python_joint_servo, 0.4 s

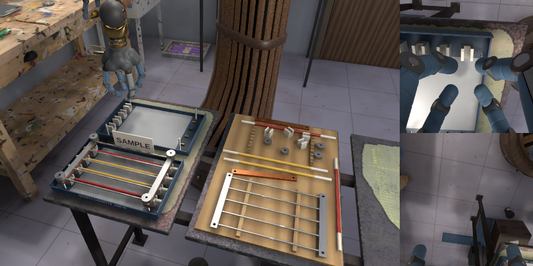R joints 84 65 -101 133 64 -100 -41, 462 -354 236, 0 0 -100, 0 100 0, 195, tips 0 -110 179, 109 0 179, 0 109 179, -109 0 179. L joints -60 76 113 95 -73 -69 41, 644 100 101, 0 0 -100, -14 -99 0, 40, tips 0 30 179, 29 0 178, 0 -30 179, -29 0 179. Torso joints 490. Camera 1049 1027 730, -48 -59 -65, -77 63 -1
right.servo_j([1.468, 1.128, -1.758, 2.322, 1.120, -1.742, -0.713])
right.gripper.move(0.195)
right.move_thumb(0.000, -0.110, 0.179)
right.move_index(0.109, 0.000, 0.179)
right.move_middle(0.000, 0.109, 0.179)
right.move_ring(-0.109, 0.000, 0.179)
left.servo_j([-1.056, 1.334, 1.979, 1.664, -1.269, -1.196, 0.711])
left.gripper.move(0.040)
left.move_thumb(0.000, 0.030, 0.179)
left.move_index(0.029, 0.000, 0.178)
left.move_middle(0.000, -0.030, 0.179)
left.move_ring(-0.029, 0.000, 0.179)
torso.move(0.490)

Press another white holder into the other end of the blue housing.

right.servo_j([1.468, 1.128, -1.759, 2.322, 1.118, -1.742, -0.713])
left.servo_j([-1.029, 1.338, 2.024, 1.819, -1.204, -1.211, 0.638])
left.gripper.move(0.041)
left.move_ring(-0.029, 0.001, 0.179)
